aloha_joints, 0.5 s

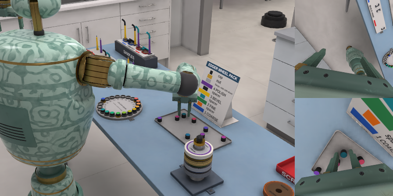R joints 70 59 -83 83 106 -90 33, 484 -408 26, -1 0 -100, 29 -96 0, 32. L joints 156 74 -134 95 153 -131 77, 394 483 336, 0 0 -100, 23 -97 0, 110. Torso joints 387. Base. Camera -941 -879 911, 80 37 -47, 42 -91 0
[2.716, 1.293, -2.344, 1.658, 2.671, -2.280, 1.352, 1.00, 1.230, 1.033, -1.441, 1.442, 1.845, -1.566, 0.583, 0.29, 0.387, 0.000, 0.000, 0.000]

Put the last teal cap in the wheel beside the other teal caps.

[2.716, 1.293, -2.344, 1.659, 2.671, -2.280, 1.352, 1.00, 1.230, 1.034, -1.440, 1.446, 1.845, -1.567, 0.586, 0.00, 0.387, 0.000, 0.000, 0.000]
